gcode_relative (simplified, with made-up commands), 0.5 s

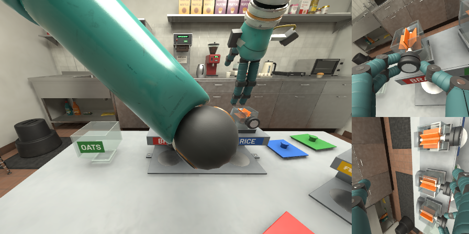R 577 -165 301, 63 -6 -78, -78 0 -63, 126, tips 0 -75 145, 12 74 146, -12 74 146. L 538 22 177, 90 24 -36, 2 -86 -51, 28, tips 0 22 144, 12 -23 146, -12 -23 146. Base. Head 0 23. Camera 200 0 340, 92 0 -39, 0 -100 0

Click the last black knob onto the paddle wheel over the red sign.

T2 G91 G1 X12.2 Y-0.1 Z0.3 A0.0 B0.0 C0.0 S12.5
T2 M100 (thumb) 0.0 -1.3 -0.2
T2 M100 (index) 0.0 0.1 0.4
T2 M100 (middle) 0.0 1.5 -0.2
M100 (base) -0.3 0.2 0.0
